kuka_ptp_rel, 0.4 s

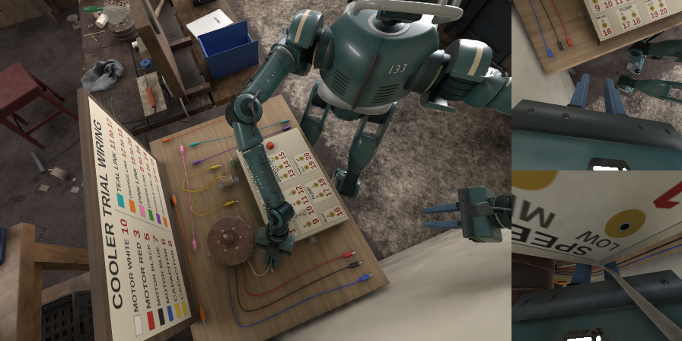R joints 93 12 -125 66 72 -38 -116, 666 -74 776, 57 9 -82, -15 99 0, 18. L joints 100 75 -88 110 118 -78 -44, 419 263 980, 9 -51 -85, -98 -19 0, 25. Torso joints 307. Base. Camera 698 -48 1598, -35 -23 -91, -40 91 -8

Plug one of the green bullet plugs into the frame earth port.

R: PTP_REL {A1 0.10, A2 0.12, A3 -0.04, A4 0.33, A5 -0.21, A6 -0.02, A7 0.30}
R: GRIP(0.0)
L: PTP_REL {A1 0.04, A2 0.00, A3 0.01, A4 0.07, A5 -0.02, A6 -0.01, A7 0.08}
